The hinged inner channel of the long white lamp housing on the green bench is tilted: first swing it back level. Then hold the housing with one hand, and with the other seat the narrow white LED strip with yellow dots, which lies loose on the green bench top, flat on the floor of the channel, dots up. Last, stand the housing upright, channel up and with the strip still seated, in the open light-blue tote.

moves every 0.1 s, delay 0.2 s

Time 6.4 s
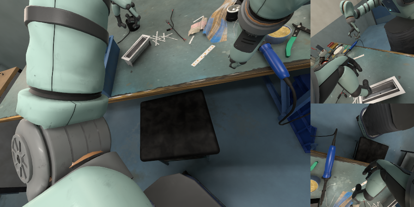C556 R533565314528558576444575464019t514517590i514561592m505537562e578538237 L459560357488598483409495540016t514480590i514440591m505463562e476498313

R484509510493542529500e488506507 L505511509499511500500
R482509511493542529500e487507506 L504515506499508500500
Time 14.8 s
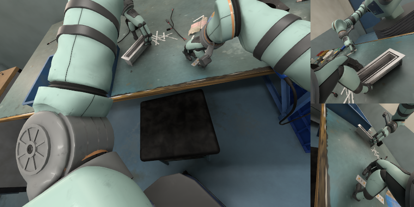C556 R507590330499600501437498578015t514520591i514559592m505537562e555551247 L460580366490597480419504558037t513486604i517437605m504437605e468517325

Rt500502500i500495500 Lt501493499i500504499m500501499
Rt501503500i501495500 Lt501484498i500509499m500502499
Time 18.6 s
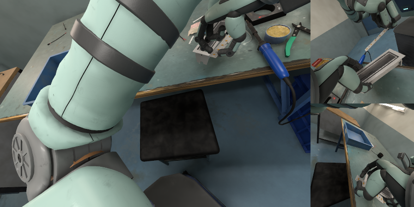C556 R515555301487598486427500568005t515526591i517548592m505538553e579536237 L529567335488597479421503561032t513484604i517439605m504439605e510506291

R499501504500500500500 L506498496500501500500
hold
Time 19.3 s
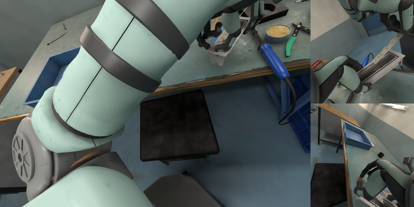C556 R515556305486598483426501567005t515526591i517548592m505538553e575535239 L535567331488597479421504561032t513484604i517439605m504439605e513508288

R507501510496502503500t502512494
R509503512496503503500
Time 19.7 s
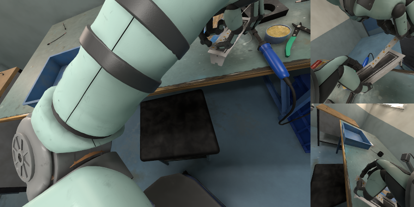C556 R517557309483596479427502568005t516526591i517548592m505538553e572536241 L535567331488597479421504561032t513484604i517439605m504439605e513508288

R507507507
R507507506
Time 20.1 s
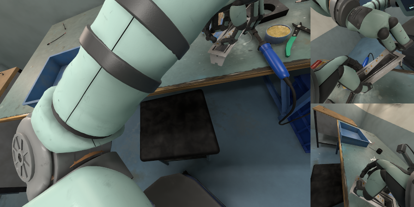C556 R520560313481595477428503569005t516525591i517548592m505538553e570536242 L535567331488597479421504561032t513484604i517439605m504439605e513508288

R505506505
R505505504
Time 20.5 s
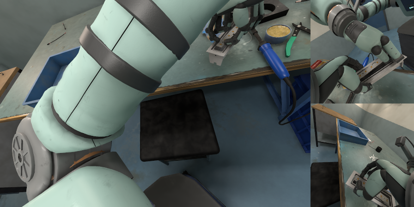C556 R522564317481595477428503569005t516525591i517548592m505538553e567537243 L535567331488597479421504561032t511484604i518439605m504439605e513508288

hold
Lt503481496i499511498
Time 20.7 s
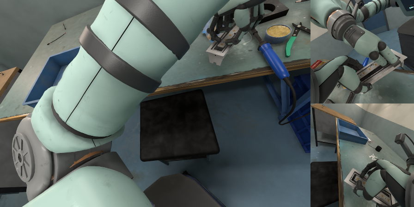C556 R523565318481595477428503569005t516525591i517548592m505538553e566537243 L535567331488597479421504561032t511484604i518439605m504439605e513508288

R500499498
R500498498
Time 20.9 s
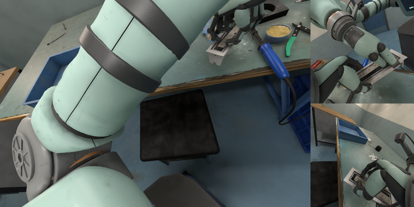C556 R524565318481596477428503569005t516525591i517548592m505538553e566537244 L535567331488597479421504561032t511484604i518439605m504439605e513508288

R498496497
R496494495
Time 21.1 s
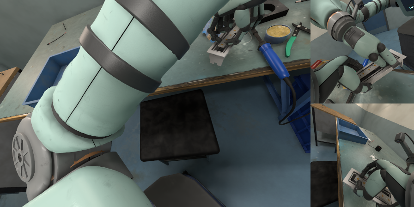C556 R524565318481596477428503569005t516525591i517548592m505538553e566537244 L535567331488597479421504561032t512484604i518439605m504439605e513508288

R494495494500499500500
R494497495
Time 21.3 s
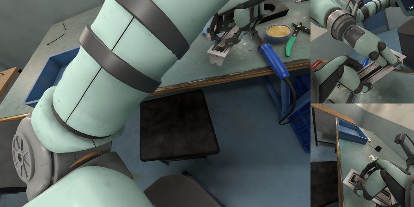C556 R523564318481596477428503569005t516525591i517548592m505538553e566537244 L535567331488597479421504561032t512484604i518439605m504439605e513508288

R496498496
L500498499
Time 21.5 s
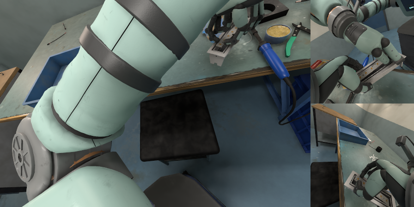C556 R522564317482596477428503569005t516525591i517548592m505538553e567537243 L535567331488597479421504561032t512484604i518439605m504439605e513508288

hold
hold
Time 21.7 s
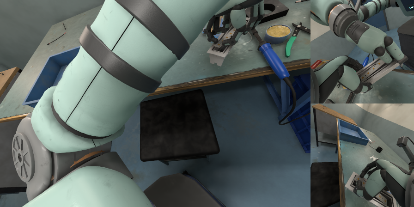C556 R521564316482595477427503569005t516525591i517548592m505538553e567537243 L535567331488597479421504561032t512484604i518439605m504439605e513508288

R501500499499499501500
R502501500498498502500
R502501500498498502500
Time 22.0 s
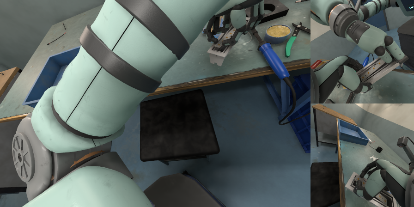C556 R521564316481595477427503569005t516525591i517548592m505538553e567537243 L535567331488597479421504561032t512484604i518439605m504439605e513508288

R502501499498498502500
R502500499498499502500
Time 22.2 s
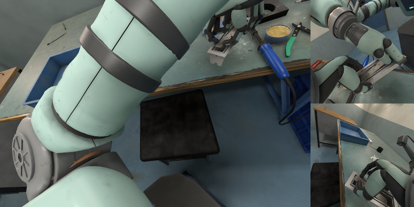C556 R522564317480595475426503568005t516525591i517548592m505538553e565537244 L535567331488597479421504561032t512484604i518439605m504439605e513508288

R502500499499499502500
hold
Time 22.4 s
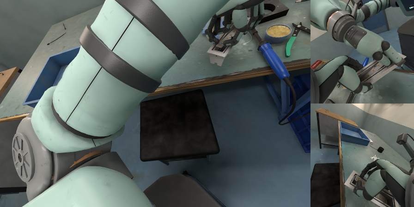C556 R522565317479594473425503566005t516525591i517548592m505538553e564537245 L535567331488597479421504561032t512484604i518439605m504439605e513508288

R500499498500500500500
hold
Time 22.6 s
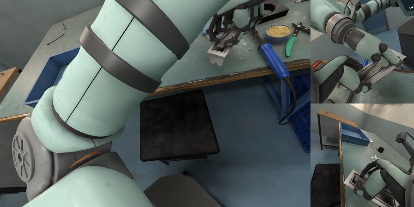C556 R523565317478593472425502566005t516525591i517548592m505538553e562537245 L535567331488597479421504561032t512484604i518439605m504439605e513508288

hold
Rt500509495i500491495
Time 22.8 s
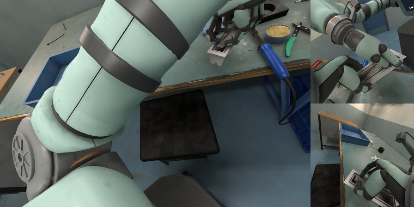C556 R523565318478593472425502566005t516525591i517548592m505538553e562537245 L535567331488597479421504561032t512484604i518439605m504439605e513508288

Rt500503499i500497499
Rt500499500i501500500
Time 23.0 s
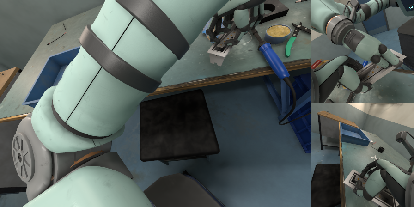C556 R523565318478593471425502566005t516525591i517548592m505538553e562537245 L535567331488597479421504561032t512484604i518439605m504439605e513508288

Rt501499500i501501500
Rt500498500i500503500
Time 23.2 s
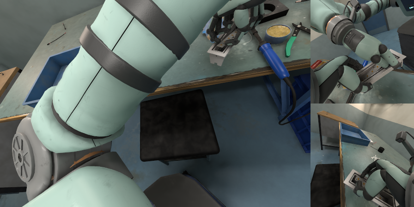C556 R523565318478593471425502566005t516525591i515548592m505538553e562537245 L535567331488597479421504561032t512484604i518439605m504439605e513508288

Rt500496500i500507500m500500502
Rt499498500i499506500m500500505
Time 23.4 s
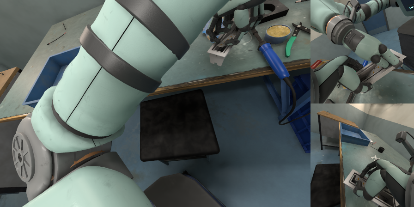C556 R523565318478593471425502566005t516525591i517548592m505538553e562537245 L535567331488597479421504561032t512484604i518439605m504439605e513508288

Rt499500499m500499506
R500497497i499502499m500499506
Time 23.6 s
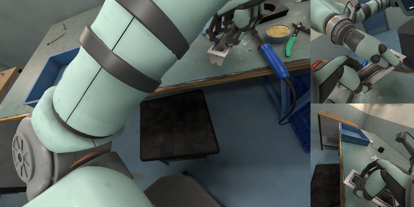C556 R523565318478593472425502566009t516523591i516551592m505538553e562537245 L535567331488597479421504561032t512484604i518439605m504439605e513508288

R500489497i499501499
R499481495t499501500m500500503
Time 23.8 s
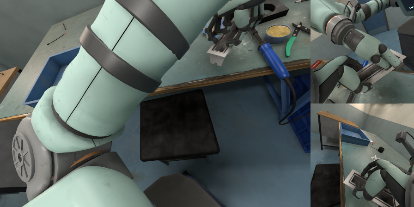C556 R523565318478593472425502566011t515522591i516555592m505537557e562537245 L535567331488597479421504561032t512484604i518439605m504439605e513508288

R496477485i499500500
R494475475 Lt503481496i499512497
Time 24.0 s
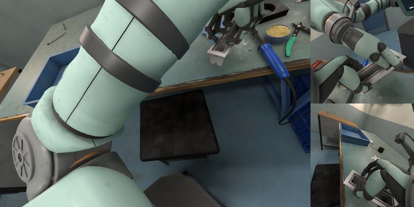C556 R523564318478593472425502566010t515523590i515555591m505536560e562535245 L535567331488597479421504561032t512484604i518439605m504439605e513508288

R493475469
R492477467
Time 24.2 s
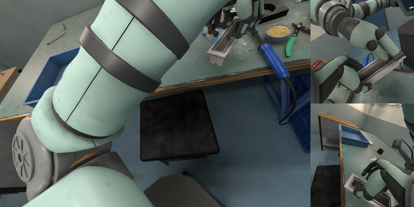C556 R522559315478593472425502566010t515523590i515556591m505536562e565534244 L535567331488597479421504561032t512484604i518439605m504439605e513508288

R494482473
R495487482
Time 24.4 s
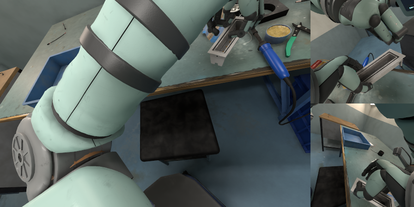C556 R521554309478594472425502566010t514524591i514556591m505536562e571533241 L535567331488597479421504561032t513484604i517439605m504439605e513508288

R497492490
hold
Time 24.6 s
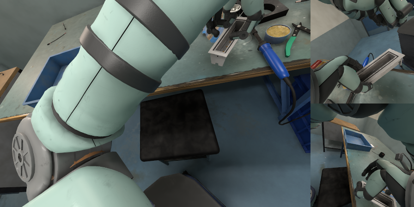C556 R520550303478594472425502566010t514524591i514556591m505536562e576532238 L535567331488597479421504561032t514484604i517439605m504440605e513508288

hold
hold
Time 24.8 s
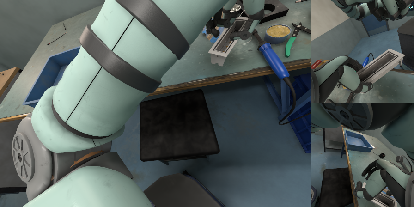C556 R519548301478593472425502566010t514524591i514556591m505536562e577532238 L535567331488597479421504561032t514484604i517439605m504440605e513508288

hold
L489496499
L476495501500501500500e496498505
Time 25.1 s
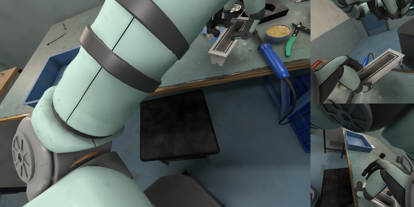C556 R519548301478593472425502566010t514524591i514556591m505536562e577532238 L535567331488597479421504561032t514484604i517439605m504440605e513508288

L464493503500502500500
L456492504500503500500t500481496m500506499
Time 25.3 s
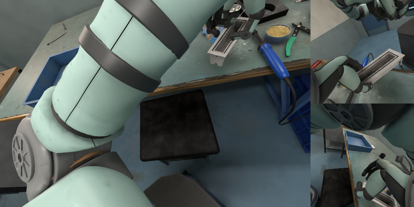C556 R519548301478593472425502566010t514524591i514556591m505536562e577532238 L534567331488597479421504561032t514484604i517439605m504440605e512507288

L450491504500503501500e484487512
L448491504500503501500e483489514
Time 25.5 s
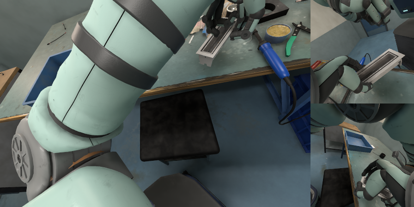C556 R519548301478593471425502566010t514524591i514556591m505536562e577532238 L526566332488597479422504562032t514484604i517439605m504440605e510504289

L448490504499503501500
L447491504499503501500
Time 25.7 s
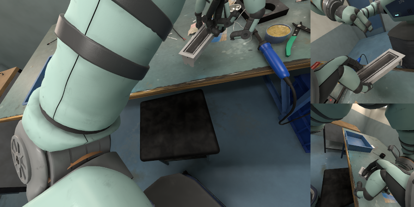C556 R519548301478593472425502566010t514524591i514556591m505536562e577532238 L515564333488597479423504564032t513484604i517439605m504439605e507500290

L447491505500503501500e479493516
L448490505500503501500e479495516
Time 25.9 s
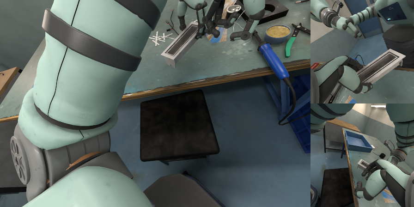C556 R519548301478593472425502566010t514524591i514556591m505536562e577532238 L504563334487597479425505566032t512484604i517439605m504439605e502497293

L448491504500503501500
L447491504500504501500e474495517
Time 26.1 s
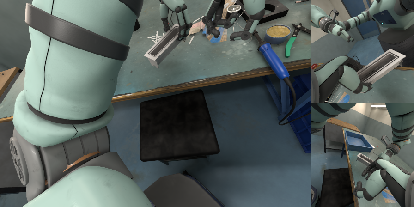C556 R519548301478593472425502566010t514524591i514556591m505536562e577532238 L492561335487597479426505567032t512484604i517439605m504439605e496494296

L447490504500504501500e475498517
L447491505500503501500e472498516
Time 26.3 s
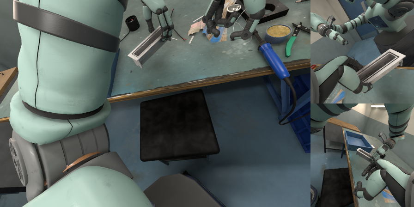C556 R519548301478593472425502566010t514524591i514556591m505536562e577532237 L481560336487597479428505569032t512484604i517439605m504439605e490491299

L447493504500503501500e469499516
L447494504500503501500e473504517
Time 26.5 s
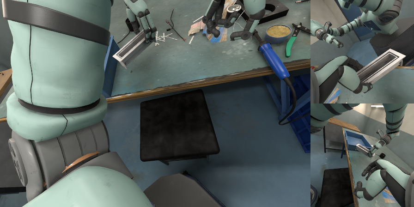C556 R519548301478593472425502566010t514524591i514556591m505536562e577532238 L469558337486597480430505571032t512484604i517439605m504439605e485490302

L447495505500503501500e473507518
L447497504500504501500e467506517
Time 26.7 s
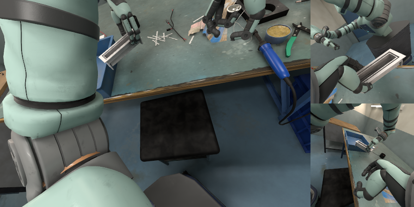C556 R519548301478593472425502566010t514524591i514556591m505536562e577532238 L457557338486597480431505572032t512484604i517439605m504439605e477489305

L446498504500504501500e468509516
L446498505500503501500e470513516
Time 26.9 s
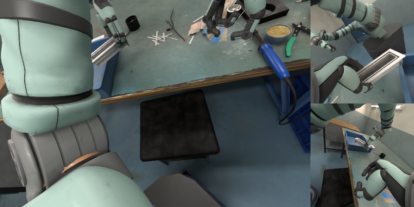C556 R519548301478593472425502566010t514524591i514556591m505536562e577532237 L446556339485597480433505574032t512484604i517439605m504439605e471490308

L447498505500503502500
L448498504500503501500
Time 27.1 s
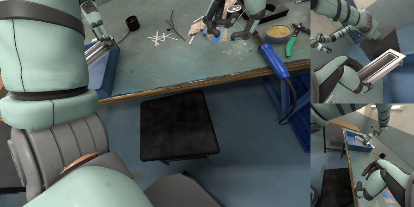C556 R519548301478593472425502566010t514524591i514556591m505536562e577532237 L434556340485597480435505576032t512484604i517439605m504439605e464491311

L451498503500503501500e468517511
L456499503500503501500e473520511
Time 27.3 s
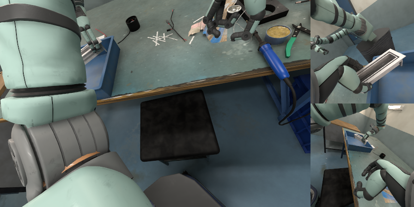C556 R519549301478593472425502566010t514524591i514556591m505536562e577532237 L423557342484597480436505577032t512484604i517439605m504439605e456494314

L472505502e482516507
L487510500
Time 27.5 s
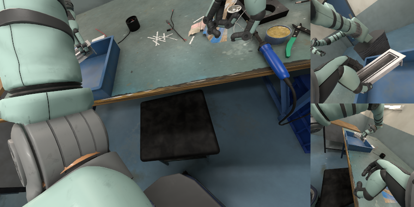C556 R519548301478593472425502566010t514524591i514556591m505536562e578532237 L412557343484597480438506578032t512484604i517439605m504439605e448496316

L496506499
hold
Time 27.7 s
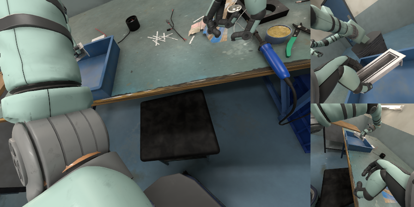C556 R519548301478593472425502566010t514524591i514556591m505536562e578532237 L405558343484597480439506579032t512484604i517439605m504439605e443499317

L500498498501500501500
hold
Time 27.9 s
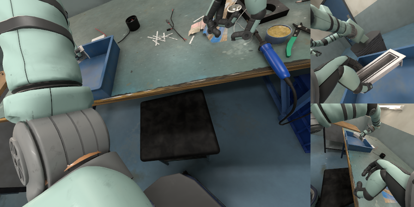C556 R519548301478593472425502566010t514524591i514556591m505536562e578532237 L404560343483597480439506579032t512484604i517439605m504439605e443501318

hold
L500507499501501500500
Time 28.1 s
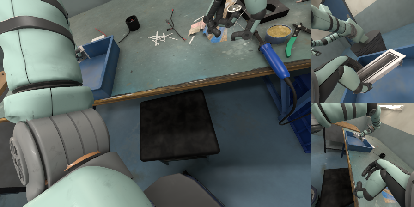C556 R519548301478593472425502566010t514524591i514556591m505536562e578532237 L404560343483597481439505579032t512484604i517439605m504439605e443501318

L501517499502501500500
L501522499502500501500
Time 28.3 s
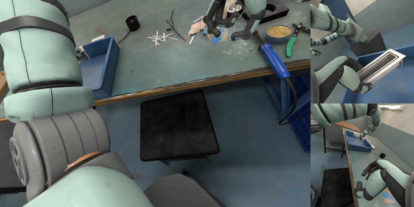C556 R519548301478593472425502566010t514524591i514556591m505536562e577532237 L404560343483597481439505579032t512484604i517439605m504439605e443501318

L501524499502500501500
L500521498502500500500
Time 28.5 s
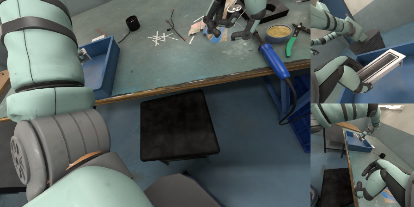C556 R519548301478593472425502566010t514524591i514556591m505536562e578532237 L404564344482597482440504580032t512484604i517439605m504439605e444502319

L500517498
L500513498501500500500
